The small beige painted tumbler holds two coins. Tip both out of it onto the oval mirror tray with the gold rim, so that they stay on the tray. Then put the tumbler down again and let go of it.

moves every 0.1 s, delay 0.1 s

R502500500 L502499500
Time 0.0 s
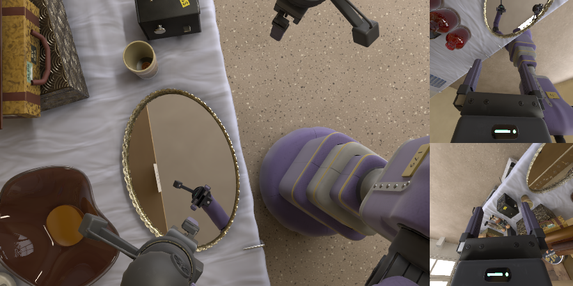C587 R529644307500600500444500417068e584607315 L487640222500600500556500583068e527602182

R502501500 L502501500
R502505500e495511502 L502505500e498505504
R502510500e494520504 L502509500e498510504
R502514501e494524504 L502513501e497515504
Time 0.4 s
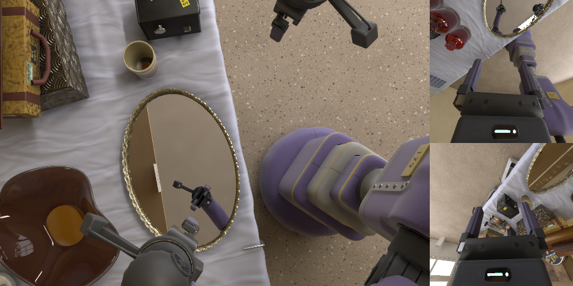C587 R529646307500600500444500417068e584611316 L487643222500600500556500583068e527605182

R502518501e494527504 L502518501e497519503
R502523500e494530505 L502523500e497522502
R502527500e494531505 L502526500e496523502
R502525500e495529504 L502524500e496523502
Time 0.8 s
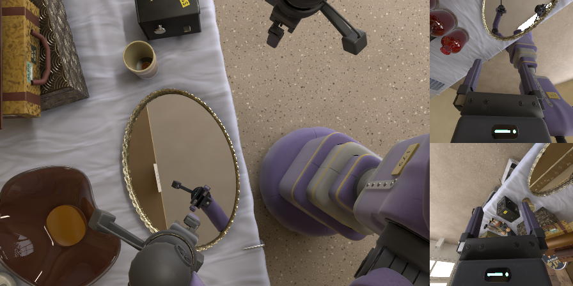C587 R529657307500600500444500417068e583623319 L487653222500600500556500583068e526614182

R502522500e494528504 L502522500e496523503
R502521500e494527503 L502520500e496522503
R502521500e494526503 L502520500e496521503
R502521500e494526503 L502521500e496521503
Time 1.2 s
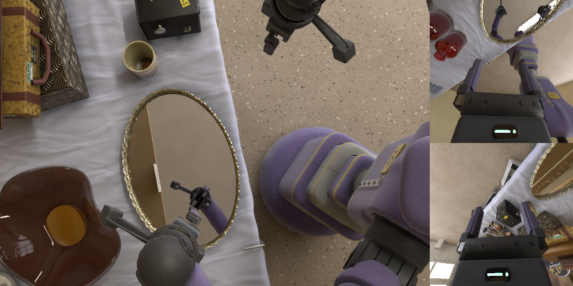C587 R529666307500600500444500417068e581635321 L487663222500600500556500583068e525624181

R502519500e494525502 L502519500e496520504
R502520500e495525502 L502519500e496521504
R502521500e495526503 L502521500e496522503
R502522500e494526503 L501521500e496522503
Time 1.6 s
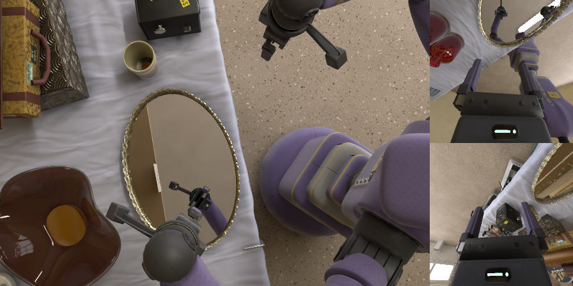C587 R529676307500600500444500417068e580646323 L487672222500600500556500583068e525634181

R501521500e494526503 L501520500e496521503
R502519500e494524502 L502519500e496521503
R502519500e495524502 L503519500e496521503
R502521500e494526503 L502520500e496522503
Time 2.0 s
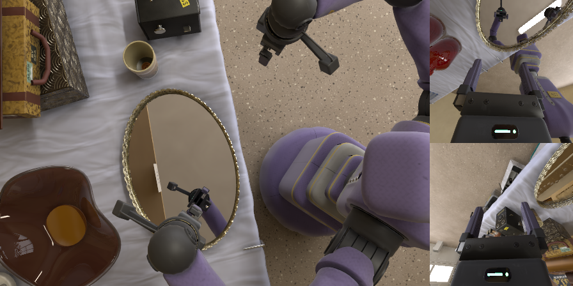C587 R529685307500600500444500417068e579657325 L487681222500600500556500583068e524643180

R502522500e494528503 L502522499e496522503
R502521500e494527503 L502521499e496522503
R502520500e494527503 L502520500e495522503
R502520500e494526503 L502520500e495521503
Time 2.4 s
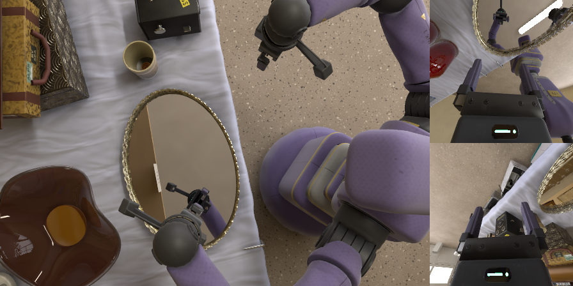C587 R529695307500600500444500417068e577668327 L487691222500600500556500583068e523654180

R502519500e494525503 L502519500e496520503
R502517499e493525502 L502517500e497520503
R502515499e493524502 L502514500e497519504
R502510500e494518501 L503510499e498514504
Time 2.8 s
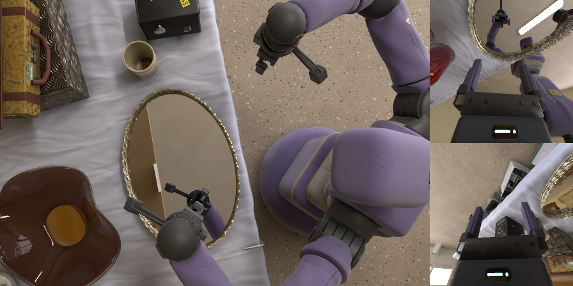C587 R529703307500600500444500417068e575679328 L487699222500600500556500583068e523663179

R502505500 Le498507503
R502501499
R502500499
hold
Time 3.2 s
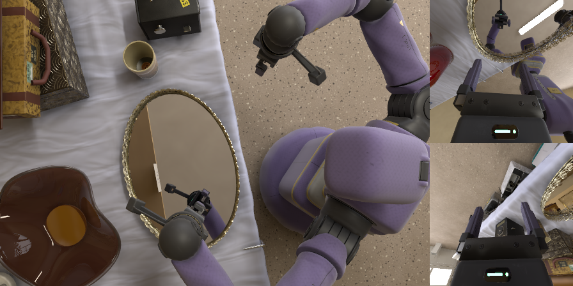C587 R529704307500600500444500417068e575681328 L488700222500600500556500583068e523665179

hold
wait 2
R499501500500503501500
R495502501501509503500
R491504502501514505500
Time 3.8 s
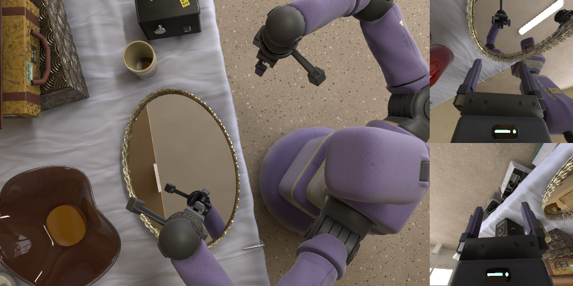C587 R528704307499600500441500419068e575681328 L487700222500600500556500583068e523665179

R487506502501520507500
R483507502501526508500e493508498
R478508503501531511500e491509497
R475509504500535514500e491508497
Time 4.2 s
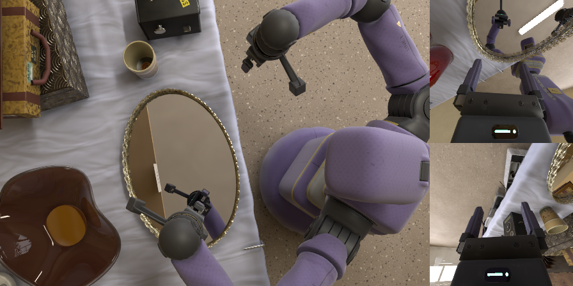C587 R521707308489599504418493444068e572683327 L487700222500600500556500583068e523665179

R472509504498539516500e492509497
R470507505495541518500e491509497
R468507505493543521500
R467505505491543523500
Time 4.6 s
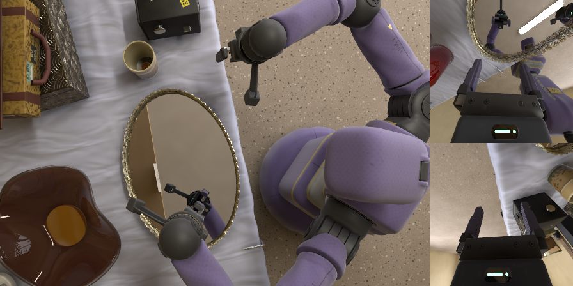C587 R508711310470595512405470500068e569687326 L487700222500600500556500583068e523665179

R467504504489542525500
R468503503486541526500
R469500502484538528500
R471498500482534528500
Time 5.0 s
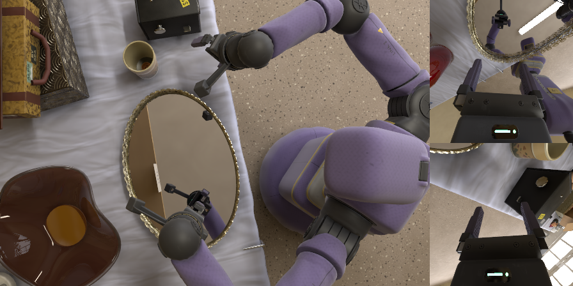C587 R493712311448582522441447560068e566691324 L487700222500600500556500583068e523665179

R473497499480530528500e491512494
R475497497479526527500e492510494
R478496496479522525500e493510494
R481495494480519523500e494510494
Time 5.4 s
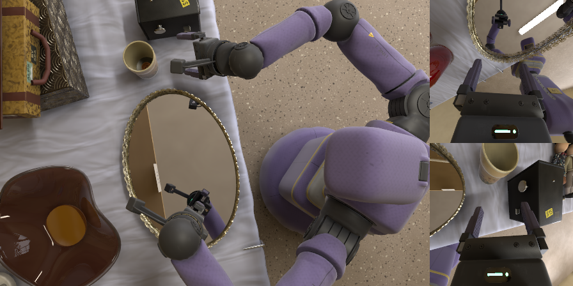C587 R481712310429565527495457590068e563696322 L487700222500600500556500583068e523665179

R485495494481515521500e496509496
R488495493483511518500e496508496
R491496494485508515500e496507496
R493497495488506512500e496505496
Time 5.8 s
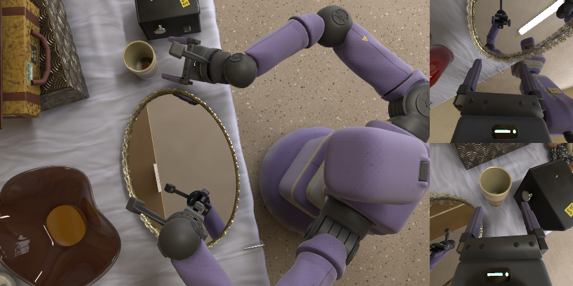C587 R473710308418550527524487596068e561699320 L487700222500600500556500583068e523665179

R496497496492504508500
R499498498495502504500
R501499499498500502500
hold
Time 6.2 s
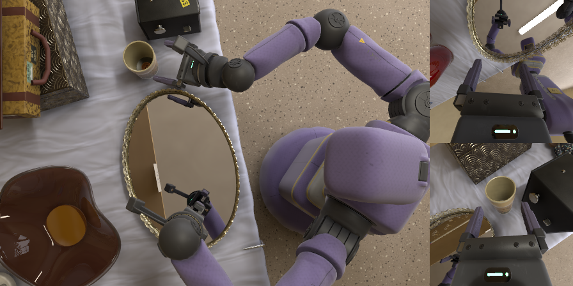C587 R471709306414544526529500596068e561700320 L487700222500600500556500583068e523665179

hold
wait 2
R502499500
R503499500
hold
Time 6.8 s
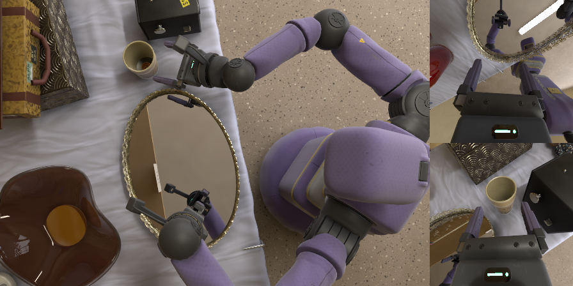C587 R472709306414544526529500596068e561700320 L487700222500600500556500583068e523665179

hold
R502499500
hold
R501504500
R499514501
R495524502
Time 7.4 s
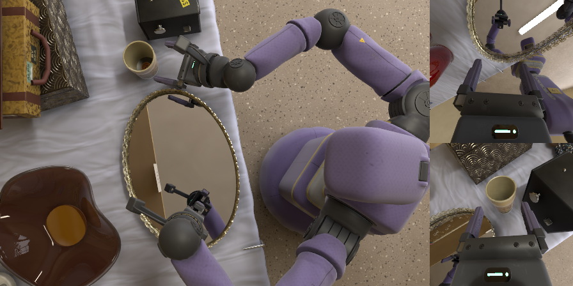C587 R471711306414544526529500596068e561701320 L487700222500600500556500583068e523665179

R488532504
R482532505
R480524506
R481514507
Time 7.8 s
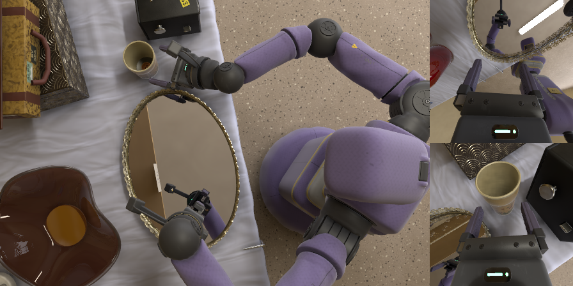C587 R464724308414544526529500596068e557708315 L487700222500600500556500583068e523665179

R485509506
R489506504
R493503503
R497501501
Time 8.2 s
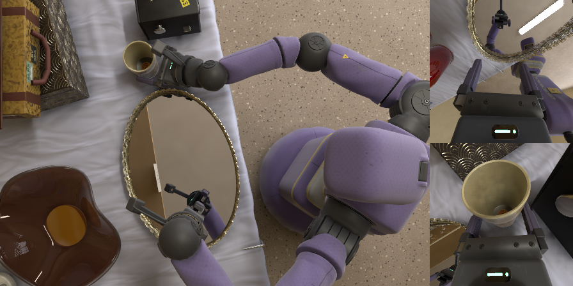C587 R457728310414544526529500596068e553708309 L487700222500600500556500583068e523665179

hold
hold
R503499500500500500494
hold
hold
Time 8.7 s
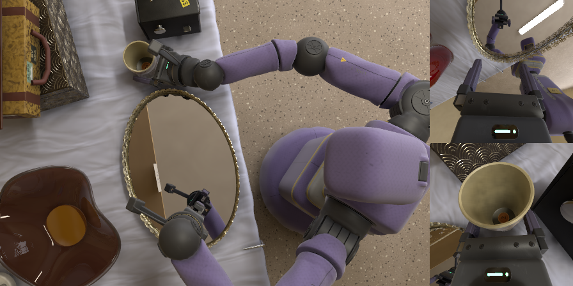C587 R456729311414544526529500596068e553708308 L487700222500600500556500583068e523665179

hold
R503499500500500501494
hold
R502499500500500500494
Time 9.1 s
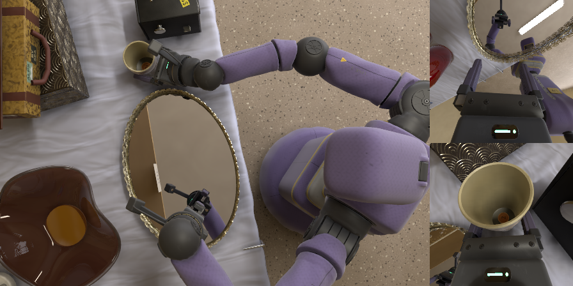C587 R456729311414543526529500596060e553708308 L487700222500600500556500583068e523665179

hold
hold
R503499500
hold
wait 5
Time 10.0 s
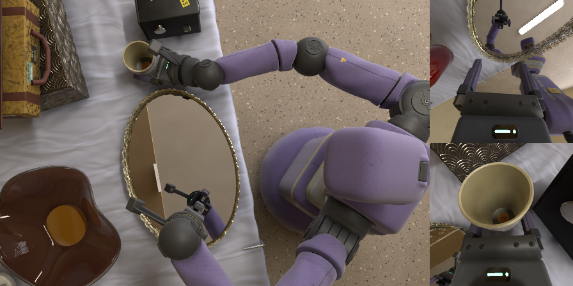C587 R456729311414544526529500596059e553708308 L487700222500600500556500583068e523665179

R504489500
R504479500
R503468499502499500500
R503461497505497499500
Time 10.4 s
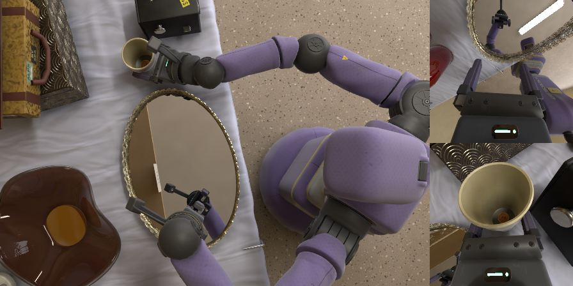C587 R456721311414544526529499596059e553704309 L487700222500600500556500583068e523665179

R505466494510495498500
R506476490514493497500
R508484485516492497500
R510488481517492497500
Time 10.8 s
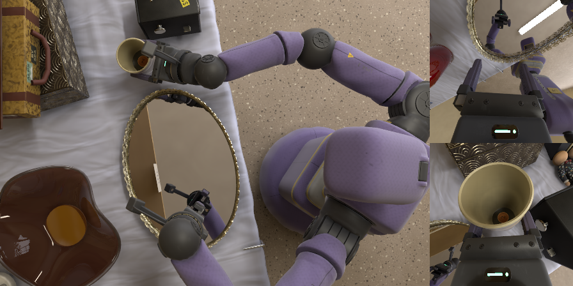C587 R458710306413543526519479596059e553697310 L487700222500600500556500583068e523665179

R511492478517492497500
R512496474516492497500e498492497
R513498472516493497500
R513499472517493498500
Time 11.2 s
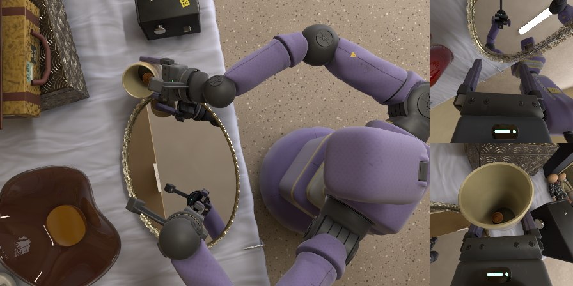C587 R463708295412540527506454589059e554694310 L487700222500600500556500583068e523665179

R512499471517493498500
R512499472517493497500
R512498474517493497500
R511498476517493497500
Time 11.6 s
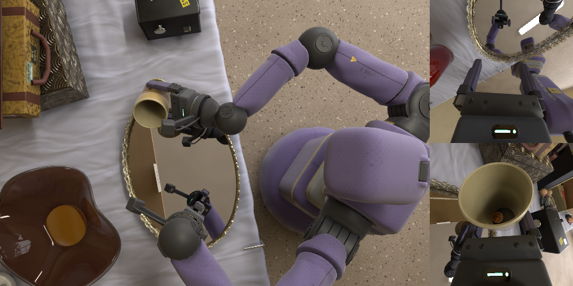C587 R467708283411536528495432574059e552691307 L487700222500600500556500583068e523665179

R509499480517493497500
R508499484516494496500
R506498490514494496500
R504499495512495497500
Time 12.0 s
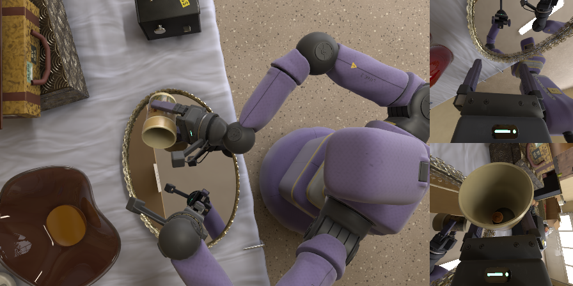C587 R470707276410535527485417554059e552687304 L487700222500600500556500583068e523665179

R502499498507497499500
hold
R502498500500500500500
hold
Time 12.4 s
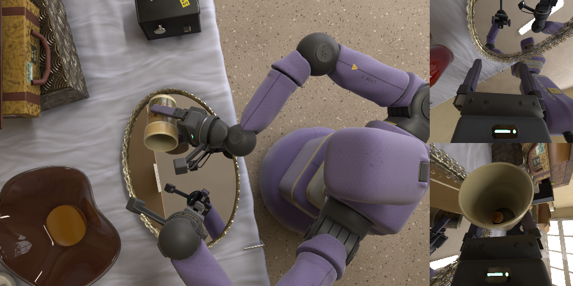C587 R470707275410534527482414548059e551687303 L487700222500600500556500583068e523665179

R502499500501500500500
R502501500506498498500
R502503500511496497500
R502507500514494496500
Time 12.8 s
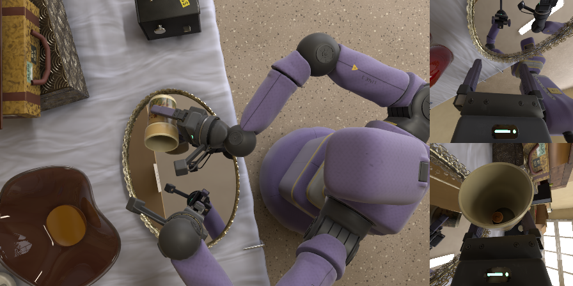C587 R470708275410534528478411540059e551686303 L487700222500600500556500583068e523665179

R502512501516494495500
R502515501516494495500
R502516500516494495500
R502515500517494495500
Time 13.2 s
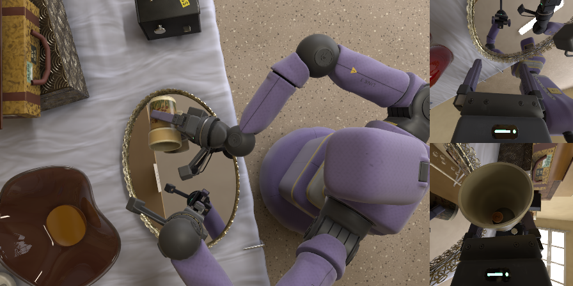C587 R470715275410534527469406514059e551686302 L487700222500600500556500583068e523665179

R502513500517494495500
R502507500516493495500e498496494
R502500500516493495500
R502495501516494495500
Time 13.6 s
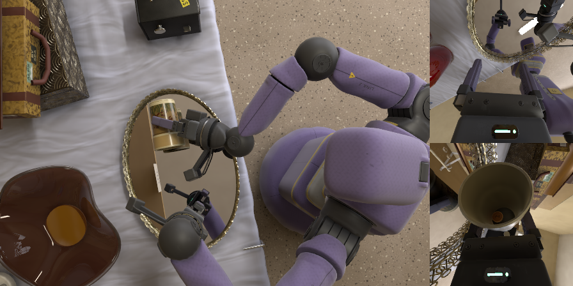C587 R470719275410534527462409486059e551684300 L487700222500600500556500583068e523664179

R502494500516494495500
R501493500517494495500
R501493500517494495500
R502493501516494495500
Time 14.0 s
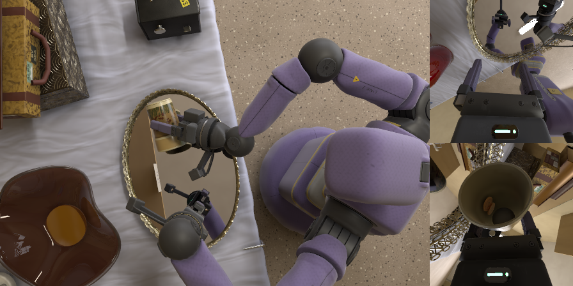C587 R470717275410534527457419460059e551680298 L487700222500600500556500583068e523664179

R502493501516494495500
R502494500516494495500
R502495500516494496500
R502495500514494496500
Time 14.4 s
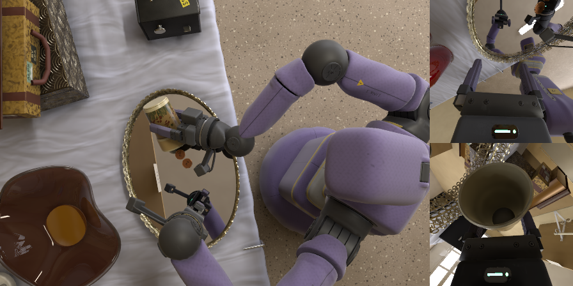C587 R470715275410534527456435438059e552676296 L487700222500600500556500583068e523664179

R502496500512496497500
R502498500507498498500
hold
hold
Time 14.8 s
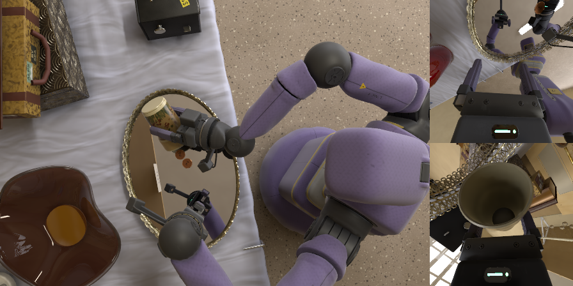C587 R470714275410534528457444429059e553674295 L487700222500600500556500583068e523664179

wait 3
R501498501
hold
hold
R502499500
hold
R502499500494502502500
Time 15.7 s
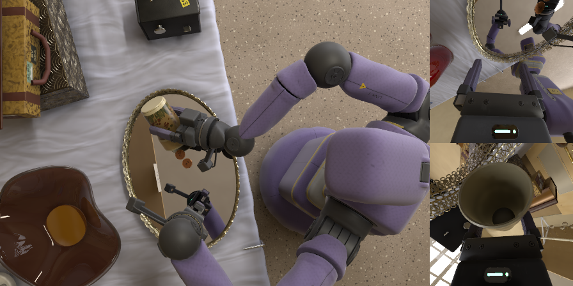C587 R470714276410534528457444429059e553674295 L487700222500600500556500583068e523664179

R502499500483506506500
R502499500472510509500e497512506
R502499501463514511500
R501498500458516513500
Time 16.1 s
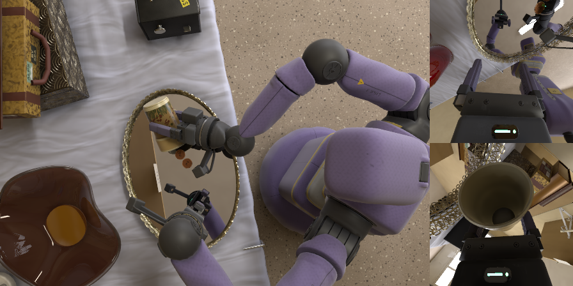C587 R470714275410535527457417464059e552678298 L487700222500600500556500583068e523665179

R501498500456517514500
R502499500456517514500
R502499501456517514500
R501499502462514512500
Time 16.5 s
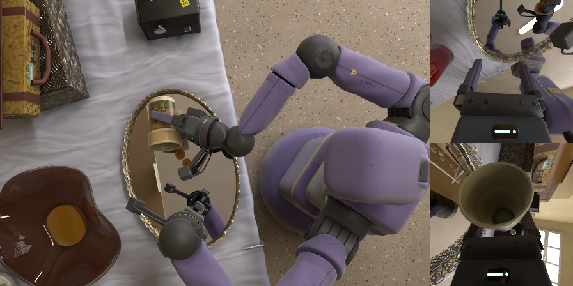C587 R470714275410534528476409535059e551688303 L487700222500600500556500583068e523665179

R500499504474510508500
R499497508482507505500
R497494513484506504500
R495491519484506504500
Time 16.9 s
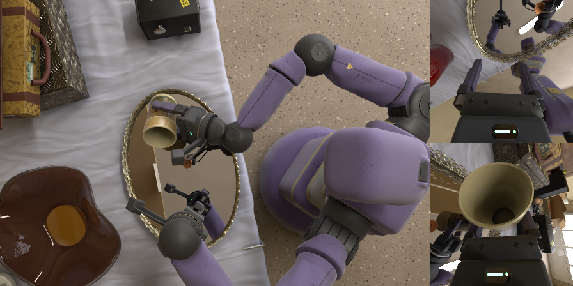C587 R469713279411536527490425565059e551692305 L487700222500600500556500583068e523665179

R493488522483506504500
R492487524483507504500
R492489526484507503500e501500503
R492493528484507503500e501501503
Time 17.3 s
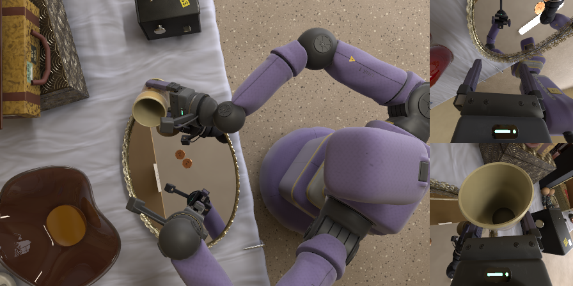C587 R464708290412538527501444583059e553693309 L487700222500600500556500583068e523665179

R491496528484507503500
R491499527484507503500
R492501526484507503500
R494502523484507503500
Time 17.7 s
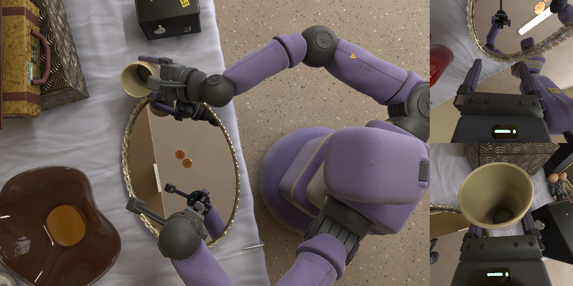C587 R459708302413542526512467594059e553695310 L487700222500600500556500583068e523665179

R495506520484508503500
R496511517484508504500
R497515512484508504500
R500520507487507504500
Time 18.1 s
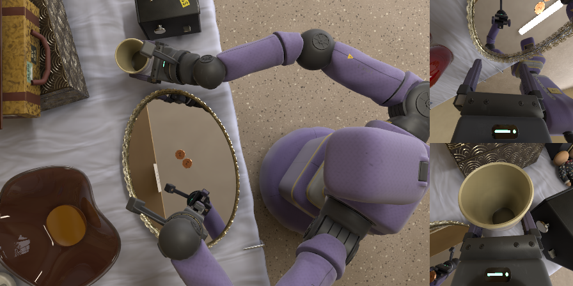C587 R456713310414544526525492596059e552699308 L487700222500600500556500583068e523665179

R502528503492504502500
R503529501497502501500
R503524500
R503517499
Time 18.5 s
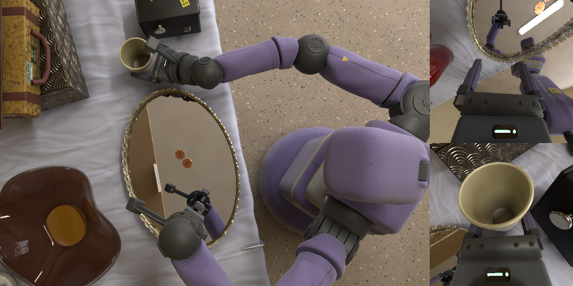C587 R456725310414543527529500596059e553706308 L487700222500600500556500583068e523665179

R503512499
R503506500
R503501500499500500500
hold
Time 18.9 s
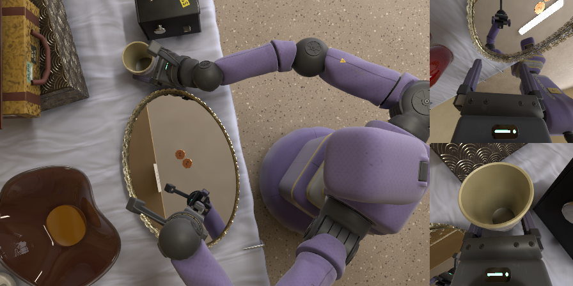C587 R456729310414544526529500596059e553708308 L487700222500600500556500583068e523665179

hold
R503500499500500500510
hold
hold
hold
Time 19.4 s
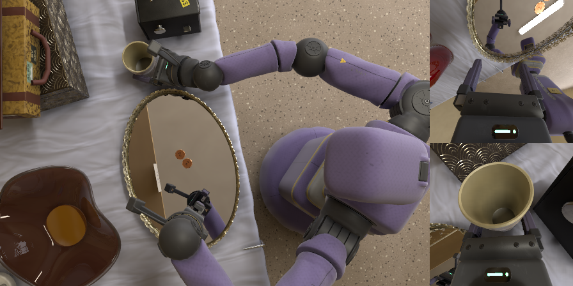C587 R456729310414544526529500596068e553708307 L487700222500600500556500583068e523665179

R504498500
R510495498
R518490495
R528484492
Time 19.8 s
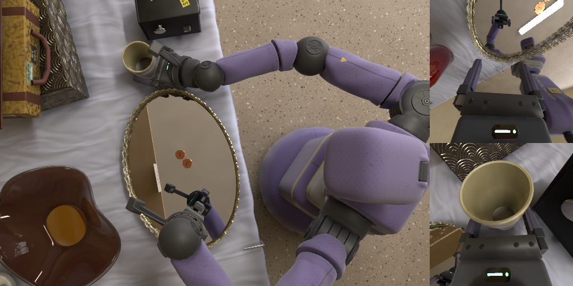C587 R458728310414544526529500596068e555708312 L487700222500600500556500583068e523665179

R535477490
R534469491e514487520
R529463492e510481514
R524462493e507481509
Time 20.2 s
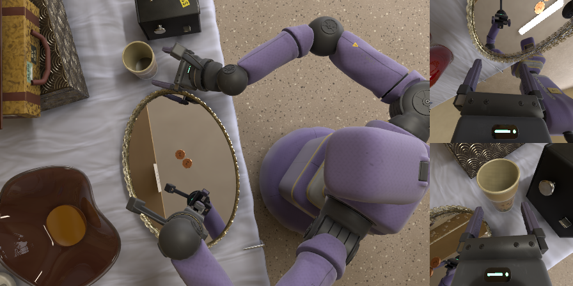C587 R472716306414544526529500596068e562703321 L487700222500600500556500583068e523665179

R518465495e503483504
R511478497e501489501
hold
hold
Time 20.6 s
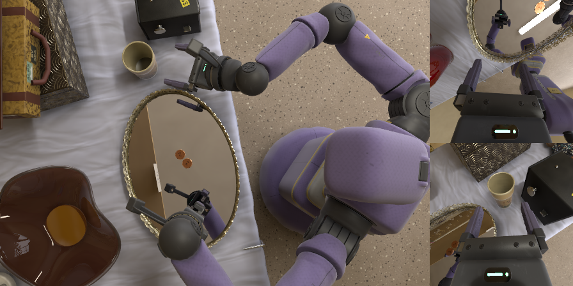C587 R478705304414544526529500596068e563698323 L487700222500600500556500583068e523665179

hold
hold
hold
hold
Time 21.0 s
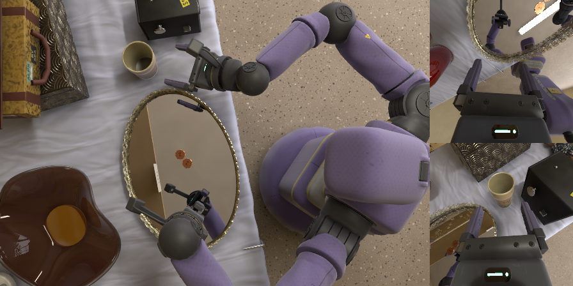C587 R478705304414544526529500596068e563698323 L487700222500600500556500583068e523665179

hold
hold
hold
hold
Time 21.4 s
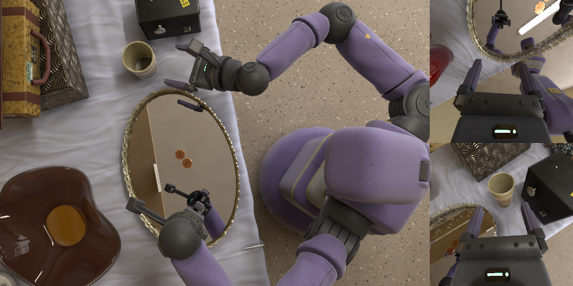C587 R478705304414544526529500596068e563698323 L487700222500600500556500583068e523665179

done
